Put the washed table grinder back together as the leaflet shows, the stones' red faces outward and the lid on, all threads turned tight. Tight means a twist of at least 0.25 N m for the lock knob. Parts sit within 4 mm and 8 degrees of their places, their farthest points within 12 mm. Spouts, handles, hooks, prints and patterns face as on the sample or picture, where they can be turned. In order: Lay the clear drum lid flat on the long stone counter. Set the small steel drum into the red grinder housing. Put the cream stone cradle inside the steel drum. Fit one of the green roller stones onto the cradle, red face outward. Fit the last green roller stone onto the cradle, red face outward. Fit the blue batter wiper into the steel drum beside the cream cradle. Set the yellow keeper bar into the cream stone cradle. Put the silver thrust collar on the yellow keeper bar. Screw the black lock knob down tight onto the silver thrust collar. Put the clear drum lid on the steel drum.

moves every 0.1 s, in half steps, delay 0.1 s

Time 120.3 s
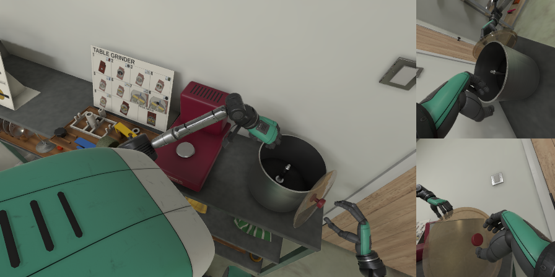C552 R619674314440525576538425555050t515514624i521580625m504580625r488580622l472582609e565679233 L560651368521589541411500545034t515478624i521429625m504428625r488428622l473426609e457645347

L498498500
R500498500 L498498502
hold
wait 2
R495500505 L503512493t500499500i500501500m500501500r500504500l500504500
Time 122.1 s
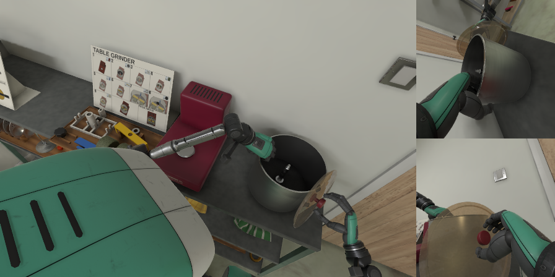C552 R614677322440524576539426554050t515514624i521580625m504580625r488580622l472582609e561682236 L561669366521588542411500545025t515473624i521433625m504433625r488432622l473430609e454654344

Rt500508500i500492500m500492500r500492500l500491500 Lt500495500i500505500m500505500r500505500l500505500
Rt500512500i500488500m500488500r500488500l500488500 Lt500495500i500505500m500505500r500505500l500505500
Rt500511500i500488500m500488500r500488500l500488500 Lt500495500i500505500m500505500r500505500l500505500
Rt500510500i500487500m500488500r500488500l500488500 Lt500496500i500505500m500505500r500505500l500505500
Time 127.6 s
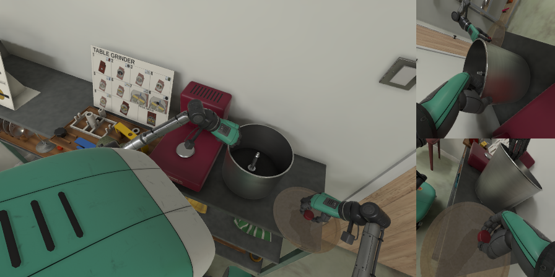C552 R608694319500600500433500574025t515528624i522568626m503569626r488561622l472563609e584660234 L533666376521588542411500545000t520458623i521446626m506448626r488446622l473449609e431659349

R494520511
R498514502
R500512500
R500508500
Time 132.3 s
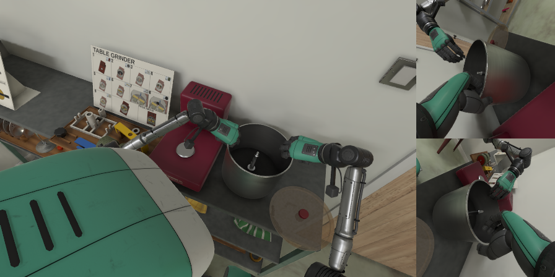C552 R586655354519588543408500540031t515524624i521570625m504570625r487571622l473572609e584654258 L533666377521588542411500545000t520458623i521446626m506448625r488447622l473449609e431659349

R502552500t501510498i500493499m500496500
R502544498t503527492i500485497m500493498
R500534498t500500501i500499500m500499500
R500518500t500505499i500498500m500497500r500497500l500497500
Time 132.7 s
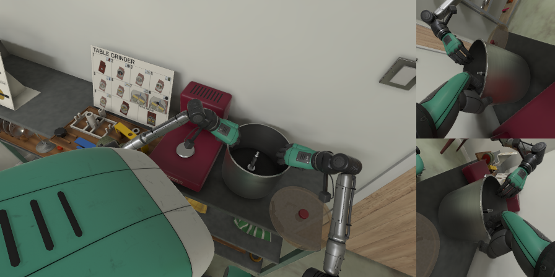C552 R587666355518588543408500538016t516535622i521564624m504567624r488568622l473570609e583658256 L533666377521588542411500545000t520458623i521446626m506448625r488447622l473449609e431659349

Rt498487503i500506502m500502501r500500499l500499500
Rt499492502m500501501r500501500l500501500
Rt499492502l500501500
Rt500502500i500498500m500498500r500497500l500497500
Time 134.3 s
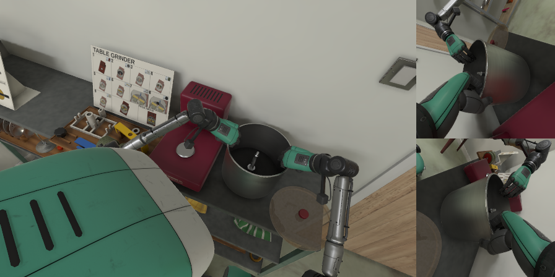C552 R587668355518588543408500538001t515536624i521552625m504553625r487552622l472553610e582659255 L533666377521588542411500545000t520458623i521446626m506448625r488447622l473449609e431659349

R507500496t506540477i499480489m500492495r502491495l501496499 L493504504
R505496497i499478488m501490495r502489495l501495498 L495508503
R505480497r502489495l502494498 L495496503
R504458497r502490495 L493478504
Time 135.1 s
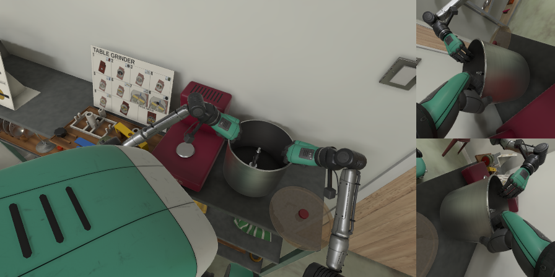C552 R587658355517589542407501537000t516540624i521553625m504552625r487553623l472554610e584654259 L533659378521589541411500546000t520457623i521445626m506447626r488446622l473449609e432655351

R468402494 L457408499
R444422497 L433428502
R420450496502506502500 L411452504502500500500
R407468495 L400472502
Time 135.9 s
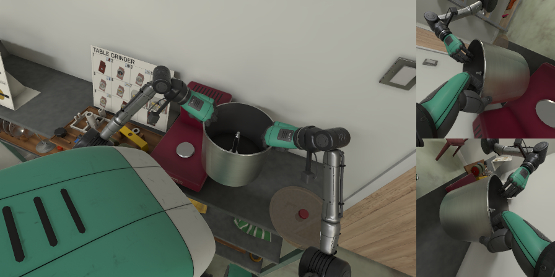C552 R561640355518589542408501538000t516540624i522553625m503552625r486554623l473554611e583651267 L506640378522588541412500547000t519457623i521444626m502447626r487446622l473449609e417651354

R408484511 L399490517500500500500
R410486519504506501500 L401490525m497513493
R414486526 L405492534
R417486534504506501500 L406492540502500500500
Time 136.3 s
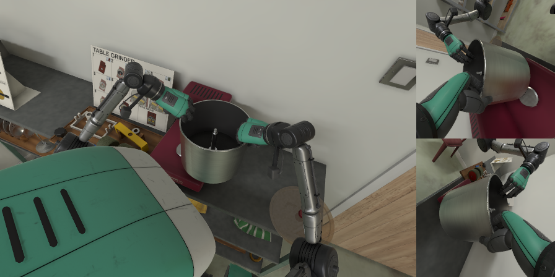C552 R541640358519589541408501540000t516540624i522553625m503552625r486554623l473554611e578652274 L487640382523588541412500548000t520457623i521445626m508446626r487446622l473449609e402652350

R418490537 L409494543
R422490537 L413496543502500502500
R439492529504506501500 L430498535
R459492519 L448496523
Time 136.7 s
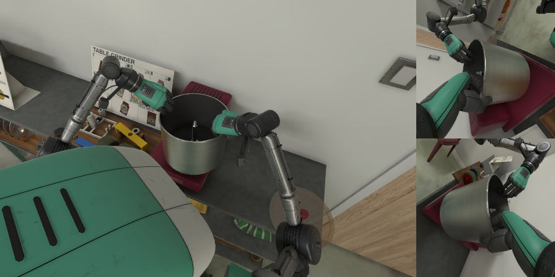C552 R523641366520589541409502541000t516540624i522553625m503552625r486554623l473554611e570650285 L470642391524588541413500550000t520456623i521444626m505446626r487446622l473449609e392652346

R481488506 L471494510
hold
hold
L493486495
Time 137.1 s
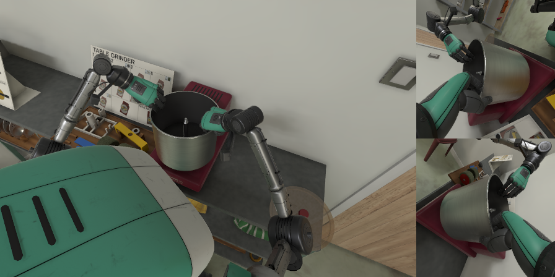C552 R517643370520589541409502542000t517540624i522553625m503552625r486554623l473554611e567650289 L464643395523588541413500550000t520457623i521444626m505446626r487446622l473449609e389652345

R503482495
R503482495
hold
R504492491509504502500 L492492493504498499500
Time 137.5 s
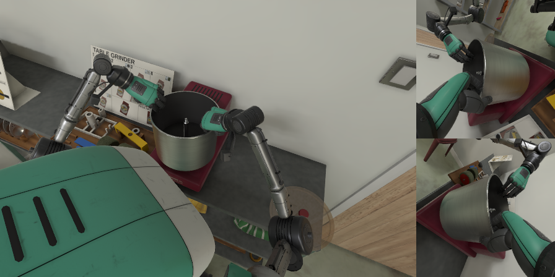C552 R517643370520589541409502542000t517540624i522553625m503553625r486554623l473554611e567650289 L464643395523588541413500550000t520456623i521444626m505446626r487446622l473449609e389652345

R503500487511504502500 L491498488508498500500
R503504485513504501500 L491502486508498500500
R503502485513504501500 L491500488508498500500
R503496487
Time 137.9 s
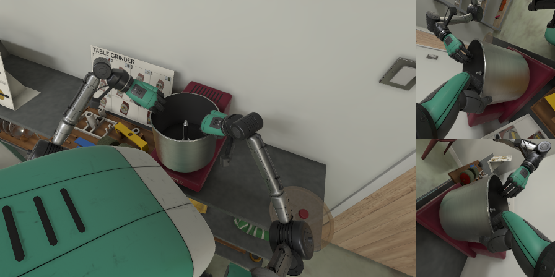C552 R517646368520587545409499542000t517540624i522553625m503553625r486554623l472554611e569654284 L464645394523587544413498550000t520456623i521444626m505446626r487446622l473449609e387653342

hold
hold
hold
hold
R503484495
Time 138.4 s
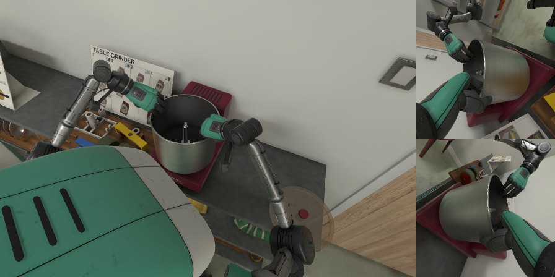C552 R517647368520587546409498542000t517540624i522553625m503553625r486554623l472554611e569655284 L464646393523586545413497550000t520456623i521444626m505446626r487446622l473449609e386653342

R504486499 L494490501
R505490503 L495494505
R506494501 L495500503
R505498497 L494502499
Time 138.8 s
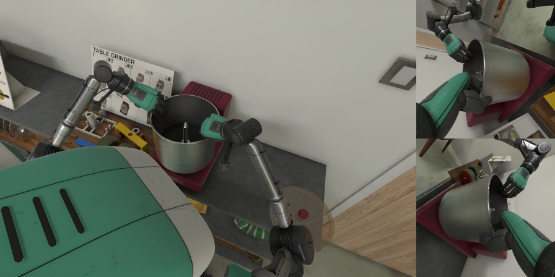C552 R517648369520587546409498542000t517540624i522553625m503553625r486554623l472554611e568655284 L464647394523586545413497550000t520456623i521444626m505446626r487446622l473449609e387654342

R505500495 L493502497
R503498495 L493500497
L494500499
hold
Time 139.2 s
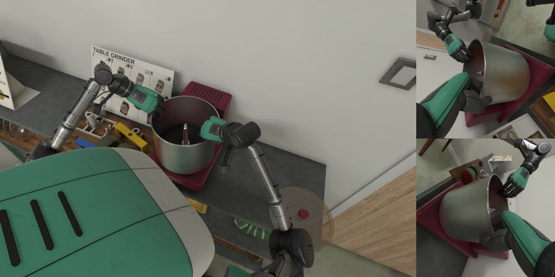C552 R517650368520586547409498542000t517540624i522553625m503552625r486554623l473554611e569656283 L464649394523586546413497550000t520456623i521445626m505446626r487446622l473449609e386655341

hold
R500498500500500500500
Lt501466479i498528486
R500498500
hold
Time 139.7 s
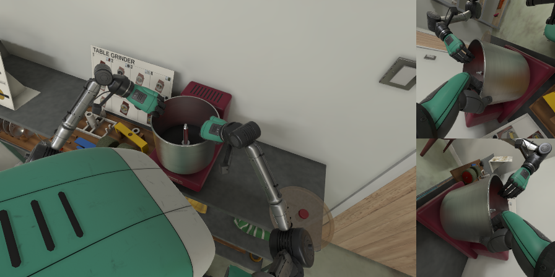C552 R517650368520586547409499541000t516540624i522553625m503552624r486553623l472554611e568656283 L464649394523586546413497550000t519457623i521445626m505447626r487446622l473449609e386655341

R500500500500500500500
hold
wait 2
R502496500502504502500t503529486i498485493m501494497r502495498l500498499 L496508503t501474486i499520491m500509495r501505498
R504494501503506504500t501509497i499495498m500498499r500498499l500499500 Lt500492497i500506498m500503499r500501500
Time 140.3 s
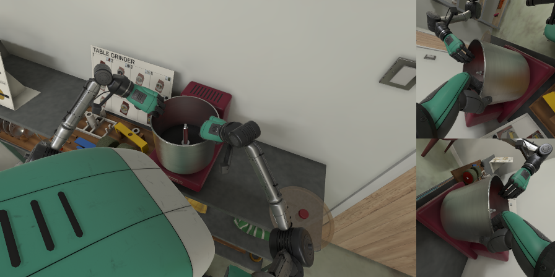C552 R516650368520586547408499540000t516540624i522553625m503552624r486553622l472553610e568656283 L463649394523586546413497550000t519457623i521445626m505447626r487446622l473449609e386655341

R504494501503506504500t500499500i500501500m500501500r500501500l500501500 Lt500501500i501499500m500499500r500499500l500499500
Rt500499500i499501500m500501500l500501500 L499506504t501501500i501499500m500499500r500499500l500498500
R502496502t500499500i500502500m500501500r500501499l499502500 L501504504t501502500i501499500m500499500r500498499l500497500
Rt500498500i500502500m500502500r500502499l500502500 L502502502t500502500i500499500m500498500r500498499l500497500
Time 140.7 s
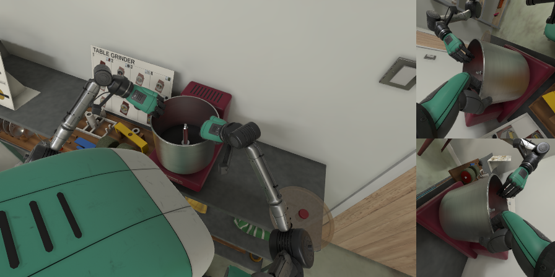C552 R516650369520586547409497542001t517538624i522555626m503554625r486555623l473556611e568657283 L463649394523586546413497549000t519458623i520442627m505444626r487444622l473448609e386655341

R500498500t499494500i500506500m500507500r500504498l500507499 L502500500t499507500i501494499m500494499r500495500l499494500
Rt499488500i500511500m500513500r500515500l501515498 L502498498t497513501i500489498m500489499r501490500l499487501
R498494498500498500500t499491500i499510500m501511500r501510500l499512499 L502492498t497512501i500491499m499490499r501490500
R498486500498498498500i499506500m501506500r501507500l500507499 L500486498t497508501i500495500m499494500l500491500
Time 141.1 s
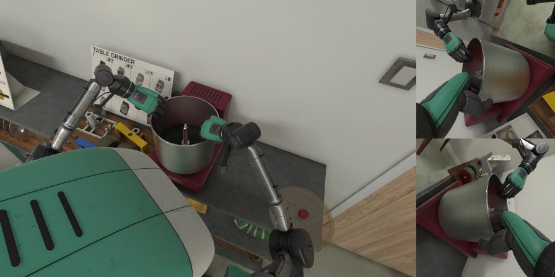C552 R517650369520586547410497543014t516532624i522561625m503561625r486561622l473563610e569657283 L464650394523586546413497549013t518465623i521437626m505438625r487438622l472441609e386655341

R500470500 L500472500500500498500l501495500
R500456500 L500456500i500501500
R500438500t499499500 L500440498t499501500
R500428500 L500428498
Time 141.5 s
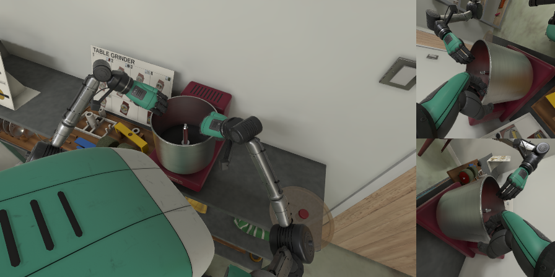C552 R517644369520586547409498542025t516527624i521567625m504567625r487568622l473570609e568653285 L464644394523586546413498549026t516473624i521432626m504432625r488432621l473431609e387653343

R500430498 L500430500
R500442498 L500444500
R500466500 L500468500
L500488498
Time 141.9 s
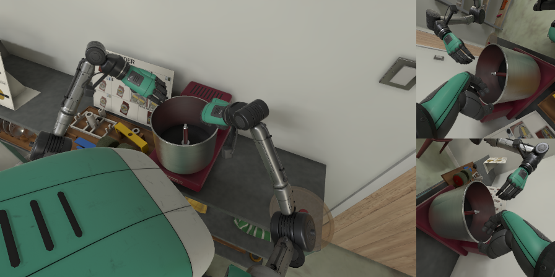C552 R517630369520586547409498542026t515526624i521567625m504567625r487568622l473570609e567645291 L464630394523586546413498549026t515474624i521433626m504432625r488432621l473431609e391646349

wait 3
L500498500
hold
hold
L500500500
hold
hold
R500494498 L500494498
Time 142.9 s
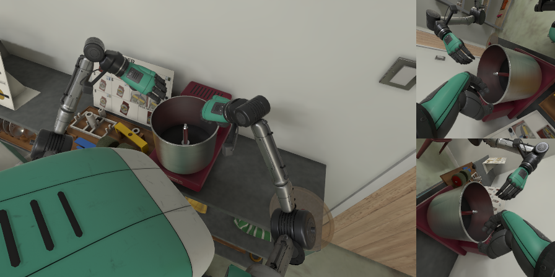C552 R517629369520586547409498542026t515526624i521567625m504567625r487568622l473570609e567644292 L464629394523586546413498549026t515474624i521433626m504432625r488432621l473431609e392645349

R499480496e501480494 L500480498502500500500e499482496
R499462496502500500500e501460487 L500464498e498462492
R499448496e499444486 L497448496e498448492
R499446496e498442490 L497444496e503446495
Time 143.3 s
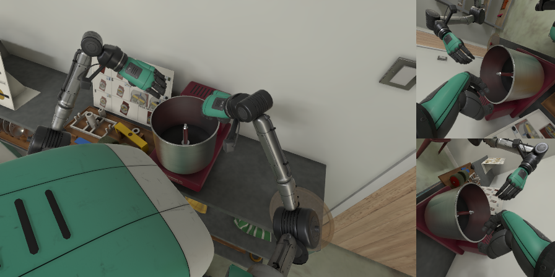C552 R517623368520586547409498542026t515526624i521567625m504567625r487568622l473570609e567640291 L464623394523585546413497549026t515474624i521433626m504432625r488432621l473431609e392641349

R500448498e496444491 L500446498e503448495
R500454502e496448491 L502454502e503450493
R500460502e498452488 L502460502e500454492
R500462500e498454488 L500462500e500456492
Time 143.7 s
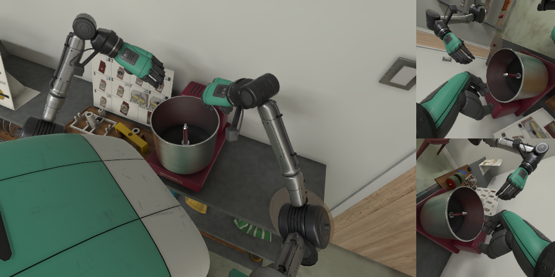C552 R516612368520586547409498542026t515526624i521567625m504567625r487568622l473570609e567628289 L464612394523585546413497549026t515474624i521433626m504432625r488432621l473431609e392630348

R500460500e496454491 L500460500e501454494
R502464502e496456491 L500462502e501456494
R502476502e498464488 L500474502e498464490
R502492502498500500500e500482490 Le496482493
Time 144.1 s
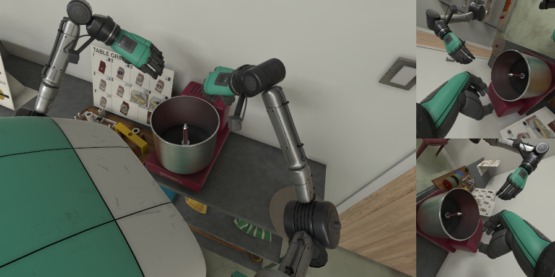C552 R517604368520586547409498542026t515526624i521567625m504567625r487568622l473570609e566616286 L464604394523585546413497549026t515474624i521433626m504432625r488432621l473431609e392619346

L502502500
hold
L500496502
hold
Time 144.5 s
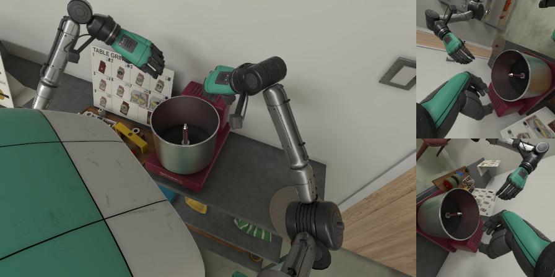C552 R517604369520586547409498542026t515526624i521567625m504567625r487568622l473570609e566615286 L464604394523585546413497549026t515474624i521433626m504432625r488432621l473431609e392618345

hold
B498505502
B496514505
B493524509
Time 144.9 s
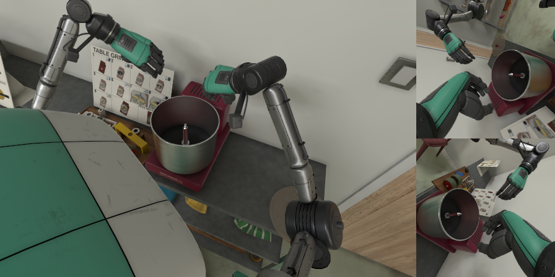C552 R516604369519586547409498542026t515526624i521567625m504567625r487568622l473570609e565615286 L463604394523586546413497549026t515474624i521433626m504432625r488432621l473431609e391618345

B491533512
B488539515
B487542516
B487542516
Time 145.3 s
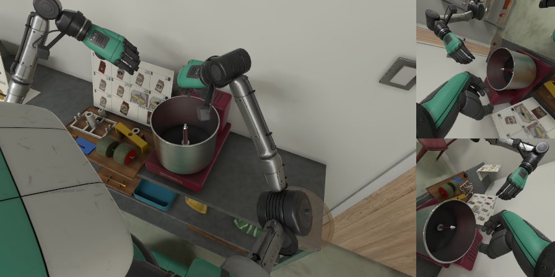C552 R496604373518586547408498538026t515526624i521567625m504567625r487568622l473570609e551615291 L442604397521586547411497545026t515474624i521433626m504432625r488432621l473431609e375618345

B488540515
B489535514
B492529511
B495520508
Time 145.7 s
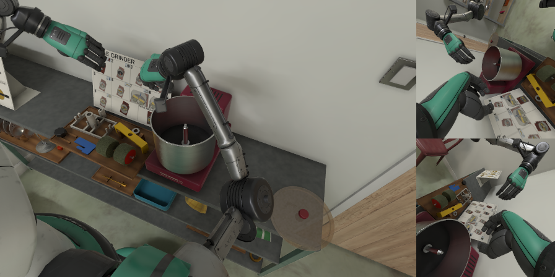C552 R473604377516586548406499534026t515526624i521567625m504567625r487568622l473570609e531615298 L418604398520585548409498541026t515474624i521433626m504432625r488432621l473431609e353618343

B497510504
L510500498498500502500
L511498496
hold
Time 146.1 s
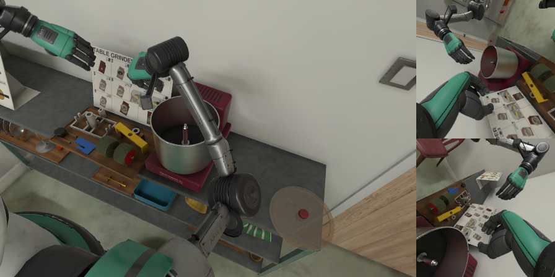C552 R468604378516586548406499533026t515526624i521567625m504567625r487568622l473570609e525615300 L413604398519586548409497540026t515474624i521433626m504432625r488432621l473431609e346618342

R498498500
hold
hold
L500498500
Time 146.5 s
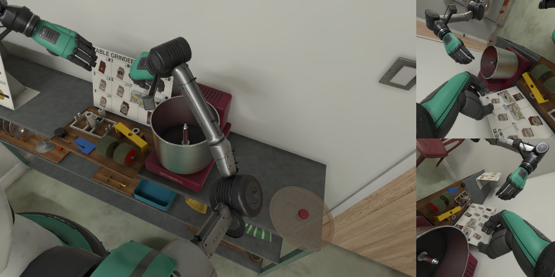C552 R468604378516586548406498533026t515526624i521567625m504567625r487568622l473570609e525615300 L413604398519586548409497540026t515474624i521433625m504432625r488432621l473431609e347618342

hold
hold
hold
R498488500 L498482500t500504500i500496500m500496500r500496500l500496500
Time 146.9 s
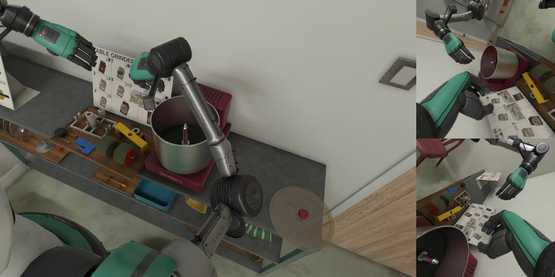C552 R468604377515586548406498533026t515526624i521567625m504567625r487568622l473570609e525615300 L413604398518586548409497540026t515474624i521433626m504432625r488432621l473431609e347618343

R502476498 L497468505502498500500t500510500i500491500m500491500r500491500l500490500
R520470490500502500500 L492480530505490497500i500491500m500491500r500491500
R541474479500506500500 L489508557509480494500
R559492471502510500500 L485540575511474494500
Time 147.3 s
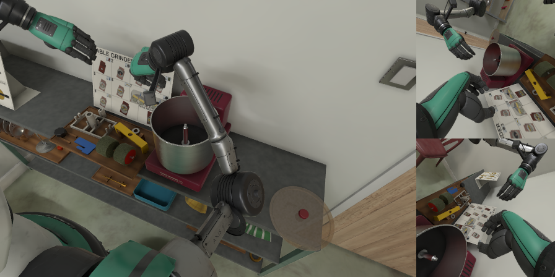C552 R471599376516586548406498534026t515526624i521567625m504567625r487568622l473570609e525613300 L412600403517584551407498536043t515482624i521424626m504424625r488423622l473421609e348616344

R570510465502510498500 L483562577513472493500l500499500
R576520464502510498500 L481576577511472492500
R576522462502510498500 L479580574509472492500
R574522462502512498500 L473584569505472493500
